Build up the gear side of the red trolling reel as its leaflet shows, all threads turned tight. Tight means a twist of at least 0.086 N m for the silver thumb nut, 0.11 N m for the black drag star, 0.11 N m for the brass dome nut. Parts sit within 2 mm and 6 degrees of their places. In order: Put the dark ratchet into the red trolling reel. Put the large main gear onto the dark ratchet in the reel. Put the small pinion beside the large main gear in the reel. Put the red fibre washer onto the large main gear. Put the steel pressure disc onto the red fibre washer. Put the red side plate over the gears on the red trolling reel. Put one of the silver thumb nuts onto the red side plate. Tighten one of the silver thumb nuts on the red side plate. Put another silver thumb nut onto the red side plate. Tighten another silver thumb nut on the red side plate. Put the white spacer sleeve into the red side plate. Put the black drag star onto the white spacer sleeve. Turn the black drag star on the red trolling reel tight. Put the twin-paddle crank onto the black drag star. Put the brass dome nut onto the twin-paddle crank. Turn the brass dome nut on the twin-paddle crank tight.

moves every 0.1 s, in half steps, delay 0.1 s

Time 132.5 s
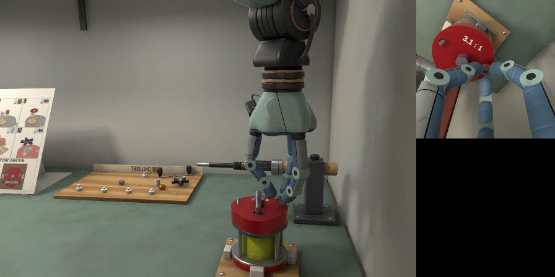C511 R526546375499600500600501508013t500486647i512507647m487508647e468430337

R500500500500392500500
R500500500500394500500
R500502500500394500500
R500502500499392497500
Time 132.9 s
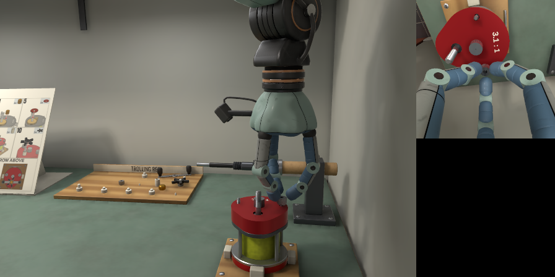C511 R526546375499600500563501577013t500486647i512507647m487508647e468431337

R500500500499390497500
R500498500500392500500
R500500500500394500500
R500500500498394499500
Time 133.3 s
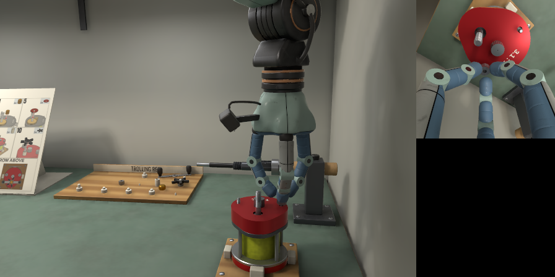C511 R526546375499600500486500599013t500486647i512507647m487508647e468430337

R500500500498394499500
R500500500500394500500
R500500500500394500500
R500500500500392500500
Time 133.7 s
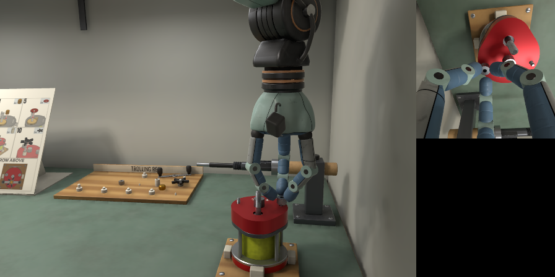C511 R526546375499600500418499558013t500486647i512507647m487508647e468430337

R500500500500394500500
R500500500499394497500
R500500500499398497500
R500500500500436500500
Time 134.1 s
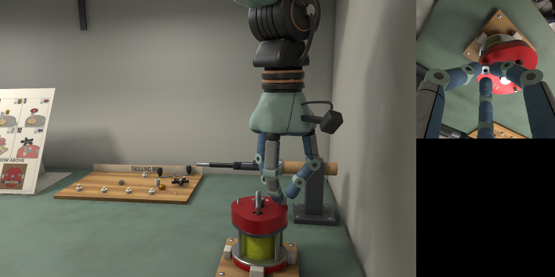C511 R526546375500600500402500482013t500486647i512507647m487508647e468430337

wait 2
R500500500500500500500
hold
Rt500505500i495497500m505497500
R501500498
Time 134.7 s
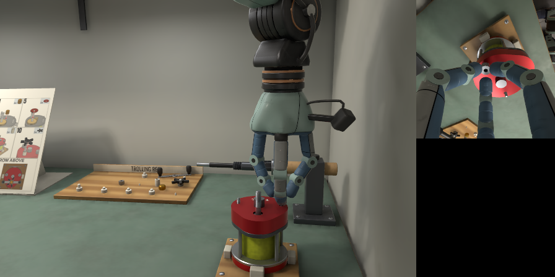C511 R526546375499600500404499473011t500487647i512507647m488507647e468431337

R501500498500502500500t500505500i495497500m505497500
R501502498500512500500t500506499i499499499m505496499
R500506500500526500500t500504500i498498499m502499499
R500510500500558500500t500505497i491495495m508495495
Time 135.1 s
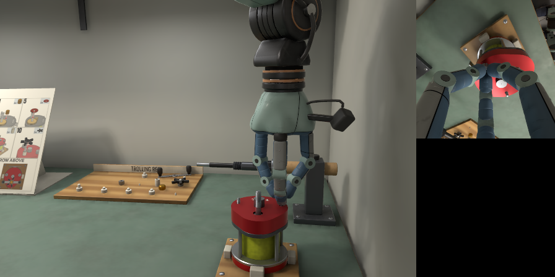C511 R526545375499600500402499482002t500493647i509505647m492506648e468430337

R500512500500590500500t500509495i485491492m514491491
R498512499499604502500t500512493i481489488m518488488
R500510500501606503500
R501510498501608503500
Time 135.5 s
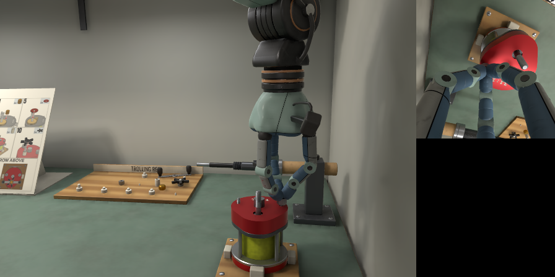C511 R526546375499600500415500552000t500493646i508504647m493505647e468430337

R501510498500606500500
R500510500499608502500
R500510500499608502500
R499510497499606502500
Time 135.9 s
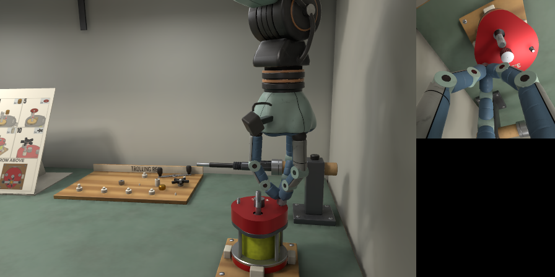C511 R527546375499600500478500598000t500493646i508504647m493505647e468431337

R499510497500608500500
R499510497500608500500
R498510499501608503500
R498510499501606503500
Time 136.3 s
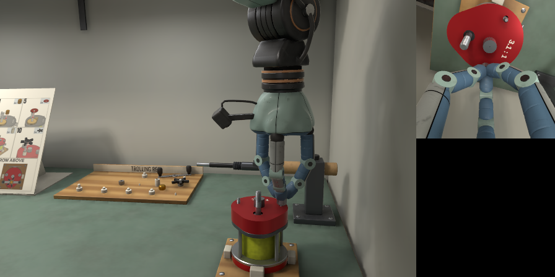C511 R527546375500600500555500584000t500493646i508504647m493505647e468430337

R498510499499608502500
R498512499499608502500
R498510499501608503500
R498510499502608501500
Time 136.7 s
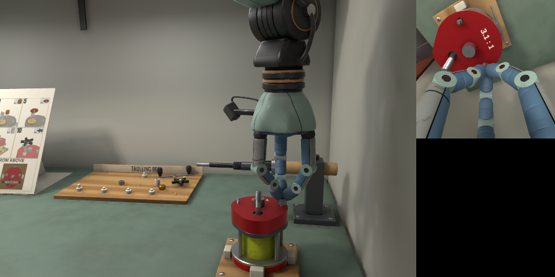C511 R527546374499600500598501519000t500493646i508504647m493505647e468431337

R498510499500608500500
R498510499499608502500
R498512499501608503500
R500512500501606503500
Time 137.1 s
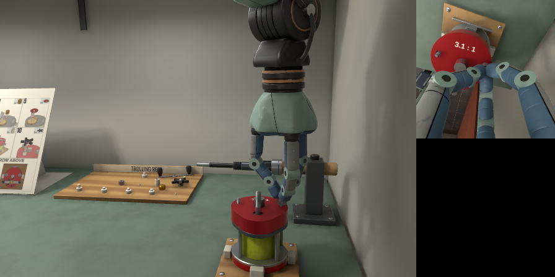C511 R527546374500600500581500442000t500493646i508504647m493505647e468430337

R499512502499606502500
R499512502499606502500
R499512502500606500500
R500510500500606500500
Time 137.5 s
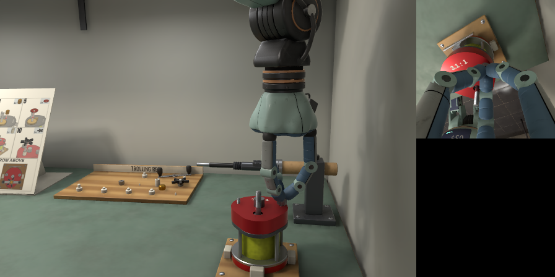C511 R526546374500600500515500401000t500493646i508504647m493505647e468431337

R500512500502608501500
R500512500502608501500
R500512500499600502500
R500512500499562502500
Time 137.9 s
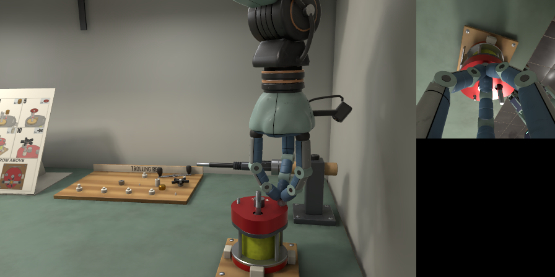C511 R526546374500600500440500420000t500493647i508504647m493505647e468430337

R500512500500522500500
hold
hold
R502502501
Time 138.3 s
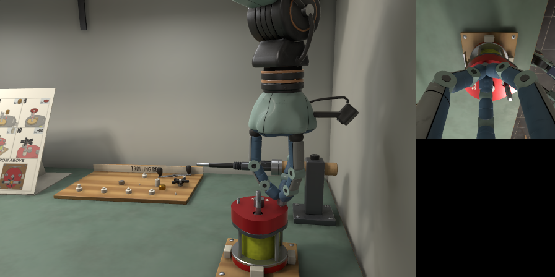C511 R526546374500600500433500426000t500493647i508504647m493505647e468430337

R502502501499492502500t500508495i487493492m512492492
R500502500500454500500t500499498i497499497m502498497
R500502500500414500500t500493500i504503500m495502500
R502502501500396500500t500493501i505504500m494503500
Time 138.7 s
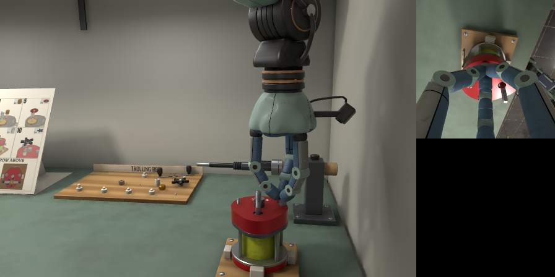C511 R526546374499600500462499408002t500491645i508504646m492504646e468430337

R502500501500394500500i506504501
R500500500501392498500i503502500m497502500
R498500499501392498500m499501500
R500500500498394499500
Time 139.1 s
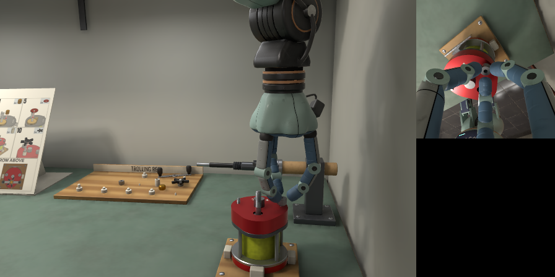C511 R526546374500600500541500409013t500485647i513508646m487507646e468430337

R500500500498394499500
R500500500500392500500
R500500500500394500500
R500500500500392500500
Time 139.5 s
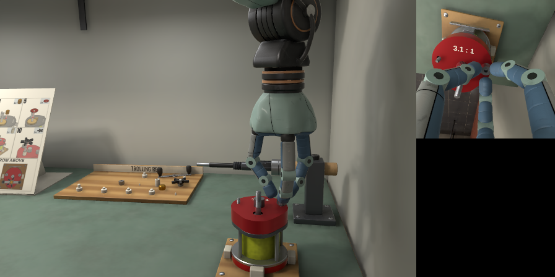C511 R526546374500600500594500467013t500485647i513508646m487507646e468430337

R500500500500392500500
R500500500500392500500
R500500500498392499500
R500502500498390499500
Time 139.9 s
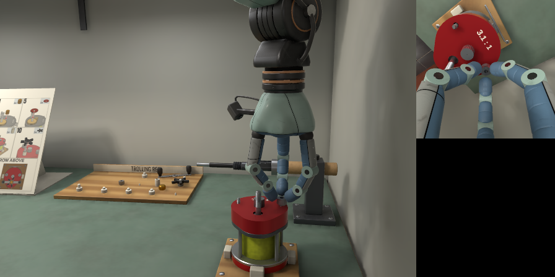C511 R526546374499600500588501547013t500485647i513508646m487507646e468430337

R500502500500394500500
R500500500500394500500
R500500500500390500500
R500500500500394500500
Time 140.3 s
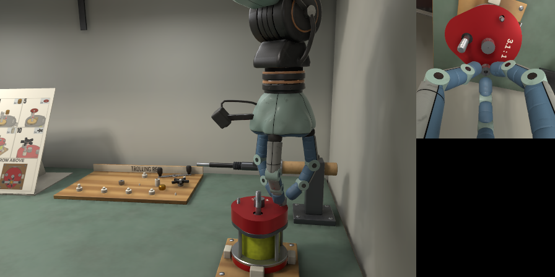C511 R526546374499600500527500596013t500485647i513508646m487507646e468431337

R500500500498392499500
R500500500499392497500
R500500500501392498500
R500500500500392500500
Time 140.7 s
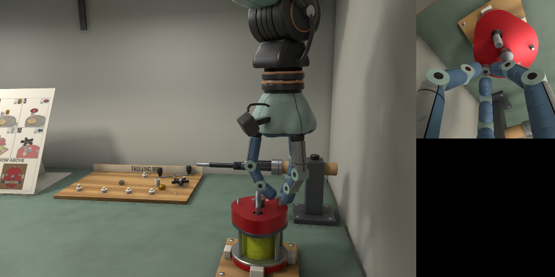C511 R526546374500600500448500585013t500485647i513508646m487507646e468430337

R500500500498394499500
R500500500498392499500
R500500500500392500500
R500500500500392500500
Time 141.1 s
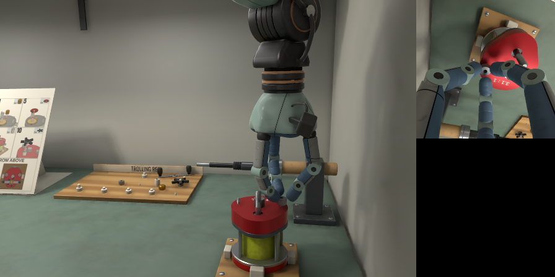C511 R526546374499600500402499520013t500485647i513508646m487507646e468431337

R500500500500400500500
R500500500500438500500
hold
hold
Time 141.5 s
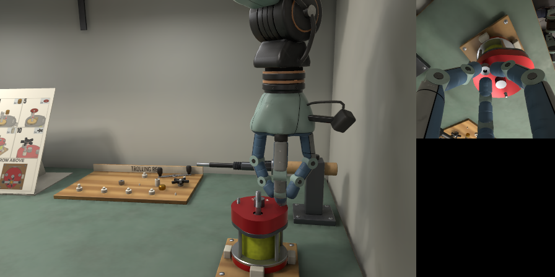C511 R526546374499600500404499473013t500485647i513508646m487507646e468431337

hold
Rt500506499i497498500m504498500
hold
Rt500506499i497498500m504498500
Rt500505500i496498500m504497500
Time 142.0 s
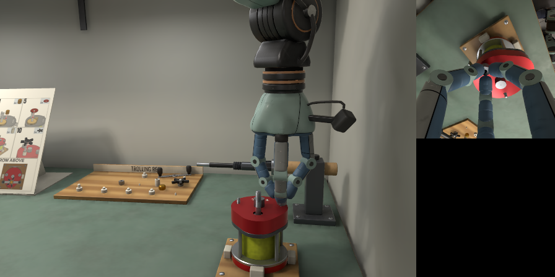C511 R526546374499600500404499473005t500491646i510506646m490506647e468431337

R500502500t500504500i496498500m504497500
R500506500t500504500i496498500m505497499
R500510500i496497500m505497499
R500512500t500501499i499499499m503498498
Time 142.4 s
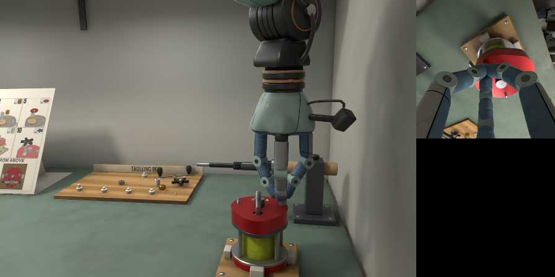C511 R526545375499600500404499473001t500493647i508505647m492505648e468430337

Rt500507497i492495496m509494495
R500512500t500512494i486492491m516491490
R500510500t500515492i482490488m519489487
hold
R498510499500506500500t500514492
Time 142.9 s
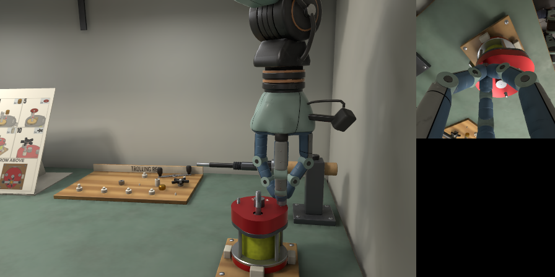C511 R526546375499600500404499473000t500494647i508505647m493505647e468431337

R498510499500516500500
R500512500499540502500
R500512500499576502500
R498510499499598502500
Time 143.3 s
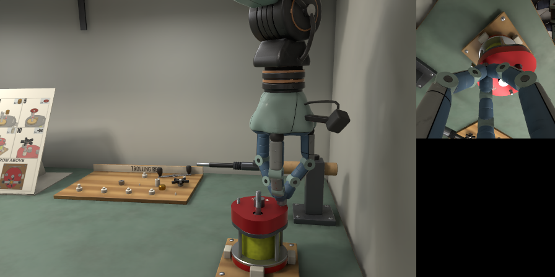C511 R526546375500600500400500505000t500494647i508505647m493505647e468431337

R498510499500606500500
R498510499500608500500
R498512499501608503500
R498512499501606503500
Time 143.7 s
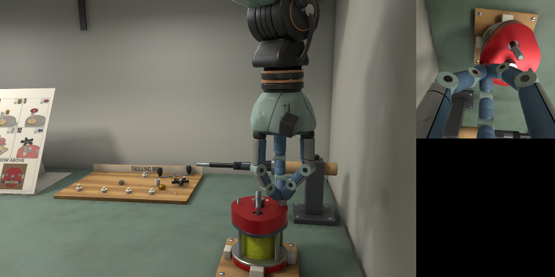C511 R527546375500600500434500575000t500494647i508505647m493505647e468430337

R498510499499606502500
R498510499499608502500
R498510499501608503500
R498510499501608503500
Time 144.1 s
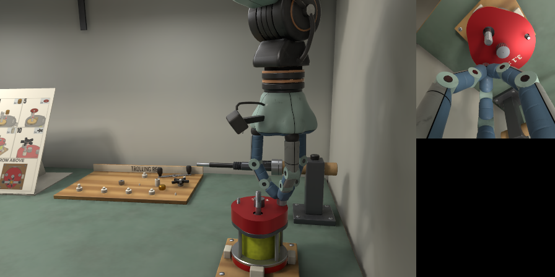C511 R527546374500600500508500600000t500494647i508505647m493505647e468430337

R498512499499606502500
R498510499500608500500
R498510499502608501500
R500510500501608503500
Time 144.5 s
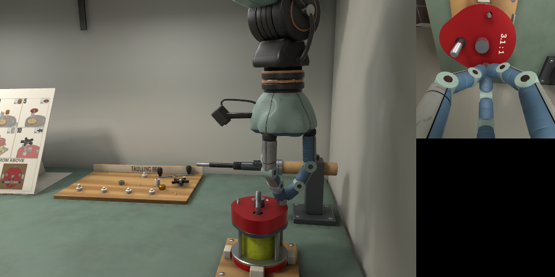C511 R526546374500600500578500563000t500494647i508505647m493505647e468430337

R500510500499606502500
R500510500499606502500
R500512500502606501500
R500512500502608501500
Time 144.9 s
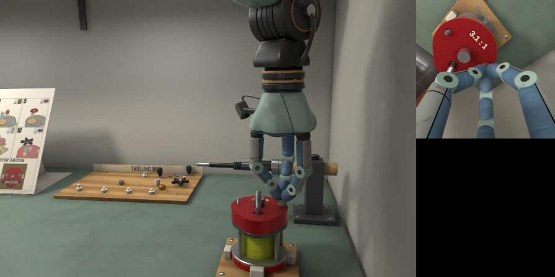C511 R526546374500600500599500488000t500494647i508505647m493505647e468431337

R500510500500606500500
R500510500499608502500
R500512500501606503500
R500512500502608501500
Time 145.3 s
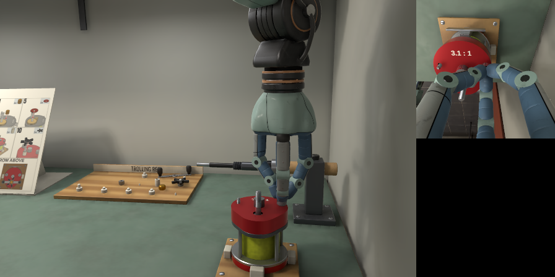C511 R526546374499600500561500421000t500494647i508505647m493505647e468431337

R500512500500608500500
R500512500499608502500
R500512500499608502500
R500512500500606500500
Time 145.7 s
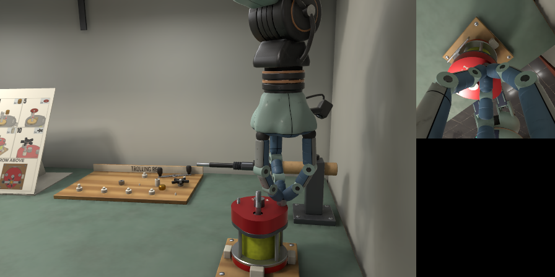C511 R526546375499600500485500401000t500494647i508505647m493505647e468431337

R500512500500608500500
R500512500500584500500
R500512500499542502500
hold
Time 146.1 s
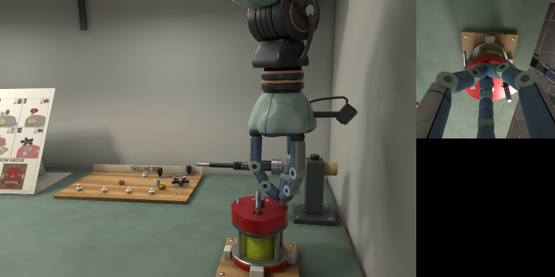C511 R526546375500600500434500425000t500494647i508505647m493505647e468431337

hold
R500502500500500500500m518489488
R500502500500492500500t500509495i488493492m512492492
R501502498500454500500t500499498i497498497m502498497
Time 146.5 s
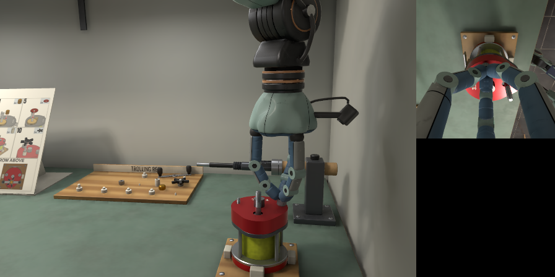C511 R526546375499600499435499424000t500494647i508505647m493505647e468431337

R500502500500414500500t500492499i504502499m495502499
R500502500500396500500t500492500i505503500m494503500
R500500500500392500500i505503501
R500500500500394500500m497502501
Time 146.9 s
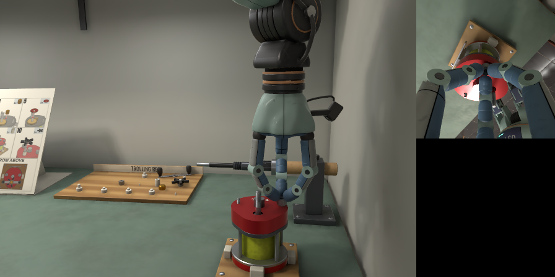C511 R526546374499600499502500400011t500486646i511507646m488507646e468431337

R500500500501394498500
R500500500501392498500
R500500500500392500500
R500500500498394499500
